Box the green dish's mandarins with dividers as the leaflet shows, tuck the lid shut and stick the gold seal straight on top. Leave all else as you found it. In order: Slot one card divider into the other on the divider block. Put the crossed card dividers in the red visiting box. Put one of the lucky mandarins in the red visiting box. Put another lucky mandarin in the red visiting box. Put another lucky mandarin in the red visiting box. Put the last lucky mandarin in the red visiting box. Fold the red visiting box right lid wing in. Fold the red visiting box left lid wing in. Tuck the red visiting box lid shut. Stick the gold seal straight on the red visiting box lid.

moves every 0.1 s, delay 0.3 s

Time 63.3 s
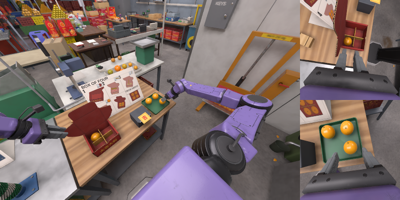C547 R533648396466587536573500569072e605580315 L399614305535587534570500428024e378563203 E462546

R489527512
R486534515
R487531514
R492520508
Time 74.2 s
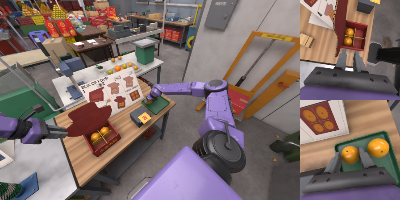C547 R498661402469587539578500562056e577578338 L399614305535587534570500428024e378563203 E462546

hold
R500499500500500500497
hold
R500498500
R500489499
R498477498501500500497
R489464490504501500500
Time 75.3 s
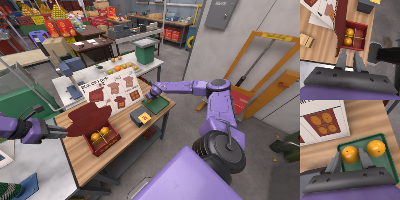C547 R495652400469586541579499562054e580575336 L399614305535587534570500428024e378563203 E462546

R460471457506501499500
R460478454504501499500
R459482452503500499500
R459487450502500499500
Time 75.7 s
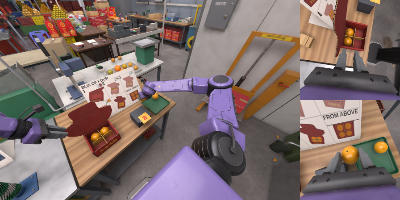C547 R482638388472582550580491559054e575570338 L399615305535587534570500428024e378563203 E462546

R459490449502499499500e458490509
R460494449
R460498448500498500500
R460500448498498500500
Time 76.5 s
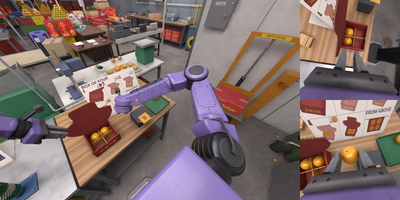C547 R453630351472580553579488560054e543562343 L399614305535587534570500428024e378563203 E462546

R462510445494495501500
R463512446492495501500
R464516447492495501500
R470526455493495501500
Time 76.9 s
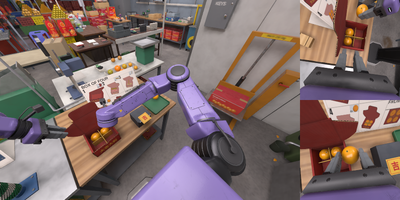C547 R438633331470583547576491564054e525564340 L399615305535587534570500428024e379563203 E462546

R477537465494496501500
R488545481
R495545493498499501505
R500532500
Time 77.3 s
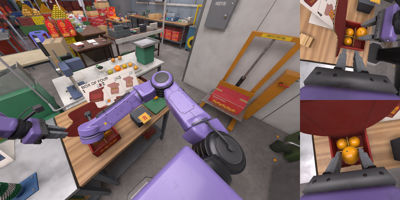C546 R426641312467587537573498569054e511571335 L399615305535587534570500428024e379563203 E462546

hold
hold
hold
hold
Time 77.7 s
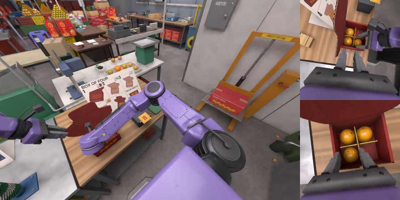C547 R423655309466588535572500570059e508578333 L399615305535587534570500428024e378563203 E462546

hold
R500479501
R502459503
R514456516501501500500
R529471531501502500500
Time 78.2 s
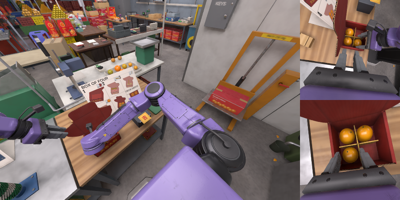C547 R424655309466588535572500570059e508578334 L399615305535587534570500428024e378563203 E462546

R540483543502502500500
R543488548502503500513
R543492548
R543494547501503499500
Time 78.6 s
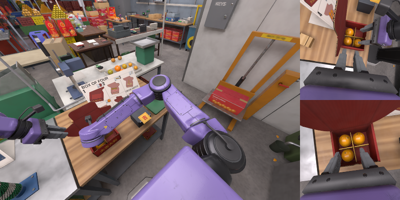C546 R430641316466587536573500569059e520569340 L399615305535587534570500428024e379563203 E462546

R543497546501503499500e557502508
R544498546502503499500
R544501547501503500500
R544501547501503500500
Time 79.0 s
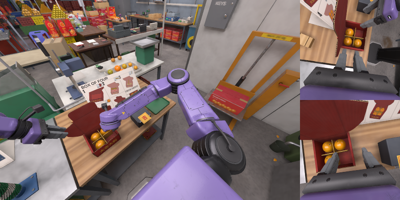C547 R445638333467586538574498567072e540568344 L399615305535587534570500428024e378563203 E462546

R543503546501503500500
R543504545501503500500
R543505545500503500500
R543506546500504500500
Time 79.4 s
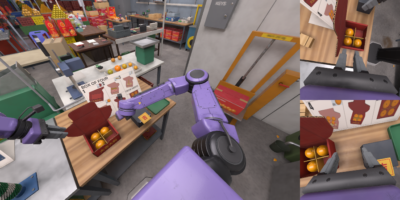C547 R461638351469586541577498564072e561569343 L399614305535587534570500428024e378563203 E462546

R543506546500504500500
R543507546500504500500
R543507546500503500500
R542507546500503500500
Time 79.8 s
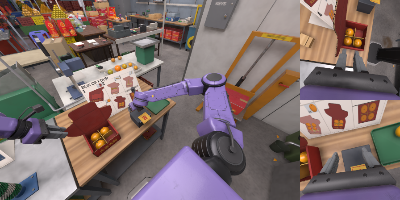C547 R477640367470586542579498561072e576572338 L399614305535587534570500428024e378563203 E462546

R542508546500504500500
R542508546499504500500
R542509546499504500500
R541509546499503500500
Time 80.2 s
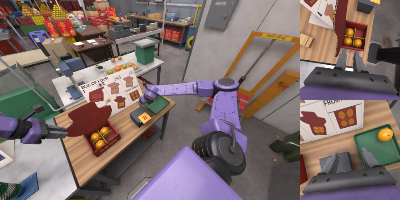C547 R493643384471586543582498558072e586574333 L399614305535587534570500428024e378563203 E462546

R542509546499504500500
R539508543499504500500
R527505529
R512502513
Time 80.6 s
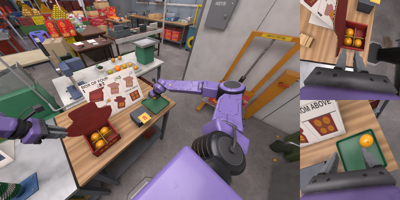C547 R508646402473586543584499554072e589575331 L399614305535587534570500428024e378563203 E462546

R502500503
hold
hold
R496514507
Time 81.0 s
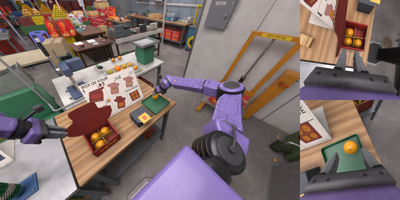C547 R517648411474587543586500552072e588576331 L399614305535587534570500428024e378563202 E462546

R492527514
R490535517e475509515 Le500500499
R490530516
R494519510
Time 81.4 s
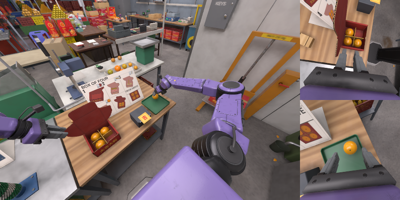C546 R517649412474587543586500552072e587576332 L399614305535587534570500428024e378563203 E462546

R497508504
hold
R500500499500500501497
hold
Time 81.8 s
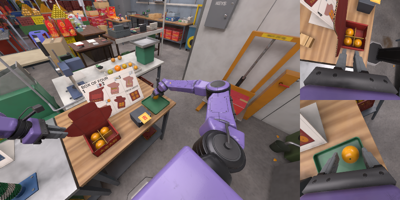C547 R513660418475587543586500552072e579579337 L399614305535587534570500428024e379563202 E462546

R500500500500500500497
hold
R500500500500500500497
hold
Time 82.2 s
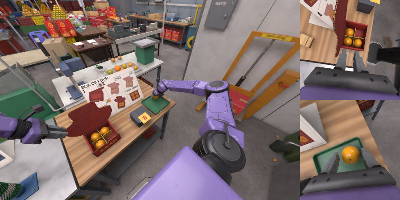C547 R513661418474587543586501552066e579579337 L399614305535587534570500428024e378563203 E462546

R500500500500500500497
hold
R500500500500500500497
hold
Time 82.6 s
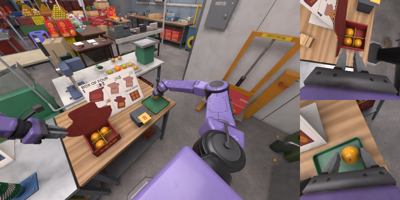C547 R513661418474587543586500552060e579579337 L399614305535587534570500428024e378563203 E462546

R500500500500500500497
hold
hold
R500499500500500500497
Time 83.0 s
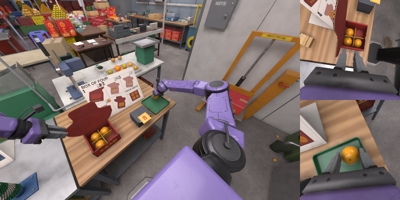C547 R513661418474587543586500552057e579579337 L399614305535587534570500428024e378563203 E462546

hold
R500499500500500500497
hold
R500499499500500500497
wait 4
R500489500
R498478498
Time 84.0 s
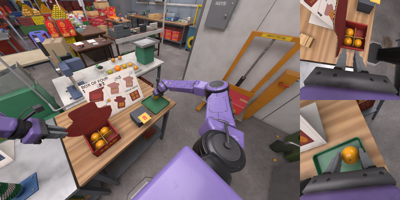C547 R513661418474587543586500552054e579579337 L399614305535587534570500428024e378563203 E462546

R489469485499499499500
R477468469497498498500
R469470459497497498500
R466472455497497498500
R465475454497497499500
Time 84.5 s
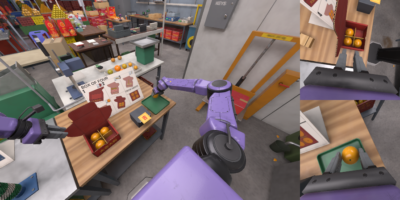C547 R511653415474587542585500552054e581576335 L399614305535587534570500428024e378563203 E462546

R464477453497497499500
R464480453497496499500
R463482452497496499500
R462484452498496499500
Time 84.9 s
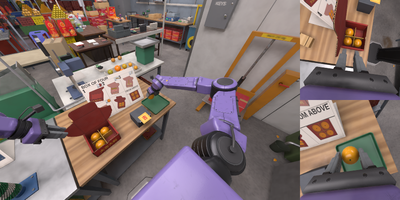C547 R499643399475589538583500555054e582573335 L399614305535587534570500428024e378563203 E462546

R462486451498497499500
R462488451499497500500
R462490451499497500500e476493509
R461493451499496500500e470495510
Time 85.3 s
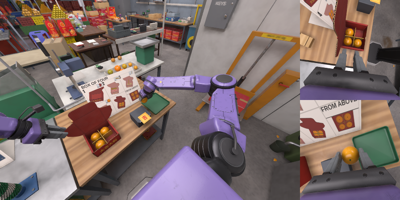C547 R485636381474590534581501559054e577569338 L399614305535587534570500428024e378563203 E462546

R461495451
R461497451500497501500
R461498452501497501500
R461501452501496501500
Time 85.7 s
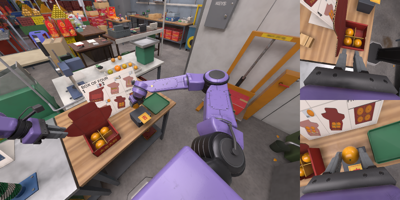C547 R473633366473591533579501561054e570567340 L399614305535587534570500428024e378563203 E462546

R461503453501496501500
R461506453502496502500
R460508453502497502500
R460510454503497502500
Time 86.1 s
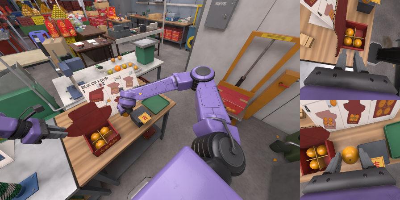C547 R457633346471590532576501565054e551564343 L399614305535587534570500428024e378563203 E462546

R462514456503497502500
R470525464502497502500
R478537475502497502500
R489545488
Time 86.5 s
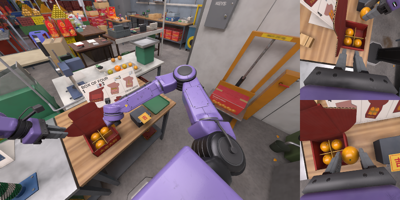C547 R442636329469589534574500568054e531564342 L399614305535587534570500428024e378563203 E462546

R496544496500499501505
R501529500
R502514501500500500500
hold
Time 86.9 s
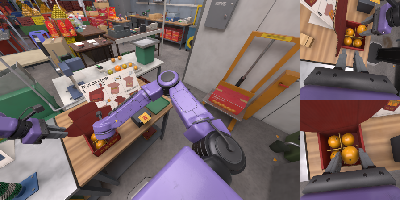C546 R435650320466587535572500570054e520572340 L399614305535587534570500428024e379563203 E462546

hold
hold
hold
R500478500 L487502503499500500500
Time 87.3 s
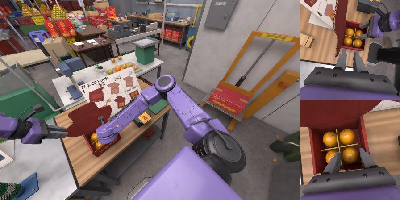C546 R435655320466587535572500570059e520574340 L399614305535587534570500428024e378563203 E462546

R501458501500499500497 L474505505498500500500
R503452505499492501500 L465509506499500500500
R508463510498485500497 L467512505501500500500
R510471514498480500500 L478509504
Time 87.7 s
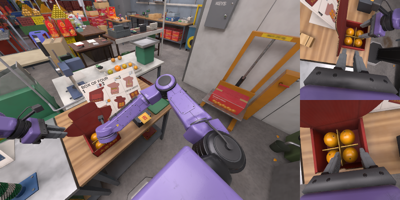C547 R435648320466587535571500570056e521570340 L395615306535588533570499428024e378564204 E462546

R511473515498478501497 L490504503
R510474516498477502500
R509475516497478502497
R508476517498478502500
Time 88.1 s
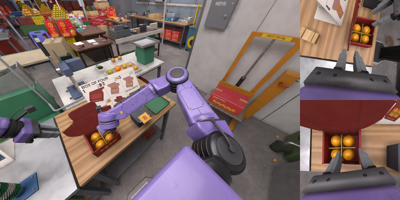C547 R438636324459588524554502584050e535565343 L386618307535587533570499428024e379565206 E462546

R507477518498478502497
R507479519498478502500
R506479520498478503497
R505480521499477504500
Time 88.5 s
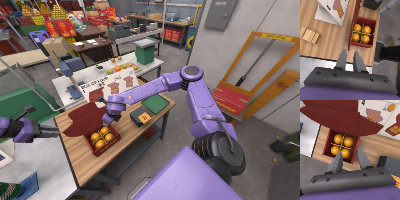C546 R441627330451587509528506596044e548564344 L386618308535587534570500428024e378565206 E462546

R504482522499477504497
R503485523500478504500
R502488523500478503497
R500491524500478504500
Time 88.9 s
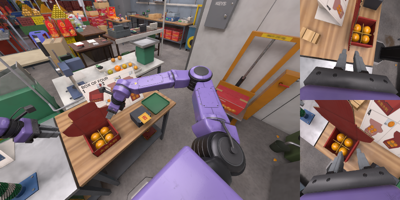C547 R443619338447585493500508600038e555565343 L386618308535587534570500428024e378565206 E462546

R499494525500477504497
R498499525501478504500
R497503525501478504497
R496507523501478505500
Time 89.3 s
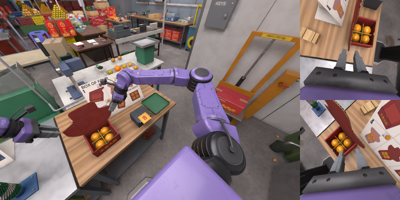C547 R443616347448582478472508596032e555567344 L386618308535587534570500428024e378565206 E462546

R495510522501478505497
R495514521502478505500
R495515519503479504500
R496511512502486503500
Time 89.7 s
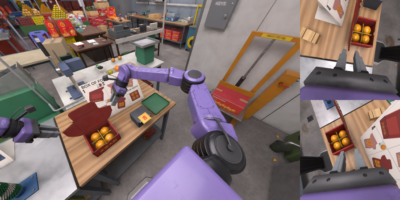C547 R442618356451580464446504584026e547570344 L386618308535588534570500428024e378565206 E462546

hold
hold
R501499500501500500497
hold
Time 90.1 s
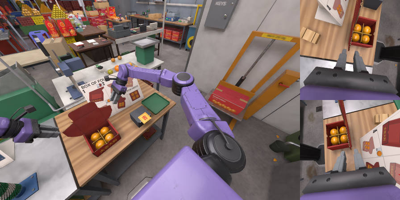C547 R441622361456578457430501572026e539573344 L386618308535588534570500428024e379565206 E462546

hold
hold
hold
hold
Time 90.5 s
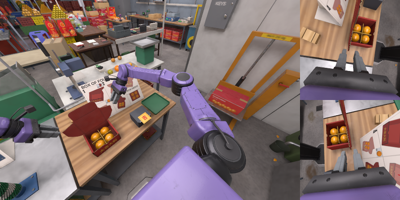C547 R440622361456579457430500572023e538573344 L386618308535588534570500428024e378565206 E462546

R494513494 L506514506
R488526488 L512528512
R483535483 L516537515
R483532484 L514535514
R488521488 L509523508
